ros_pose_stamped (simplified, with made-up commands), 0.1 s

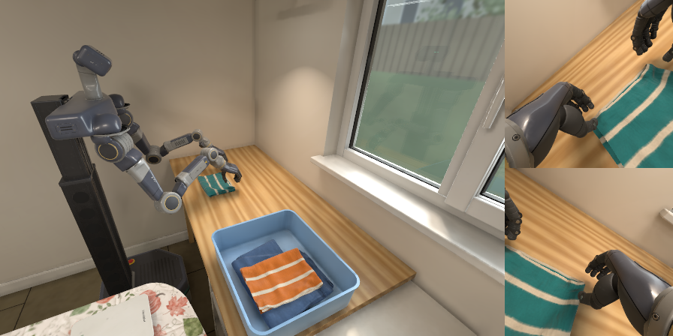R 574 -77 876, 3 17 -98, 100 0 3, 40, tips 15 19 124, 21 75 125, 4 74 125, -13 75 121, -28 77 109. L 574 120 870, 1 -15 -99, -96 28 -5, 21, tips 15 -30 124, 21 -64 125, 4 -66 125, -13 -64 122, -28 -66 109. Base. Camera 213 -1161 1542, 37 81 -46, 91 -42 0
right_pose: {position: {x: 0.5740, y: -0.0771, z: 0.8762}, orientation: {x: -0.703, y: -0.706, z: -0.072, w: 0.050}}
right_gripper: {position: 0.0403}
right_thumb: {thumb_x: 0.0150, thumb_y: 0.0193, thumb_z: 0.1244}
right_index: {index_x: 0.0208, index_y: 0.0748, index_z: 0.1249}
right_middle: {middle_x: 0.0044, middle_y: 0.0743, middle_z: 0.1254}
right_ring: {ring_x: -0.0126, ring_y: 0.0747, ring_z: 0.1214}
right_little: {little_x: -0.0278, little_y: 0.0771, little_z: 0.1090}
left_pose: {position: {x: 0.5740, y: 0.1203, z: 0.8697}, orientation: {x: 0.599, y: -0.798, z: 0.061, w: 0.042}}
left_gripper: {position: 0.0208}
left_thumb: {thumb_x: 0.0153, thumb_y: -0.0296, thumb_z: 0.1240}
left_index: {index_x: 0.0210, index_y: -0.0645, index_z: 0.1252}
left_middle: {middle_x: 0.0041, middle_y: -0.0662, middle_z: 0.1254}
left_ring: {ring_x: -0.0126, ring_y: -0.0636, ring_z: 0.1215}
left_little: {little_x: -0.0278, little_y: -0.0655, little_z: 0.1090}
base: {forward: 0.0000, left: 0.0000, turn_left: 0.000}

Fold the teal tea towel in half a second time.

right_pose: {position: {x: 0.5737, y: -0.0772, z: 0.8763}, orientation: {x: -0.703, y: -0.706, z: -0.072, w: 0.050}}
right_gripper: {position: 0.0405}
right_thumb: {thumb_x: 0.0148, thumb_y: 0.0195, thumb_z: 0.1245}
right_middle: {middle_x: 0.0046, middle_y: 0.0743, middle_z: 0.1252}
right_ring: {ring_x: -0.0129, ring_y: 0.0749, ring_z: 0.1213}
right_little: {little_x: -0.0277, little_y: 0.0771, little_z: 0.1089}
left_pose: {position: {x: 0.5737, y: 0.1201, z: 0.8679}, orientation: {x: 0.545, y: -0.836, z: 0.057, w: 0.037}}
left_gripper: {position: 0.0095}
left_thumb: {thumb_x: 0.0163, thumb_y: -0.0396, thumb_z: 0.1220}
left_index: {index_x: 0.0210, index_y: -0.0565, index_z: 0.1242}
left_middle: {middle_x: 0.0041, middle_y: -0.0602, middle_z: 0.1244}
left_ring: {ring_x: -0.0126, ring_y: -0.0622, ring_z: 0.1216}
left_little: {little_x: -0.0278, little_y: -0.0635, little_z: 0.1091}
base: {forward: -0.0001, left: 0.0001, turn_left: 0.000}
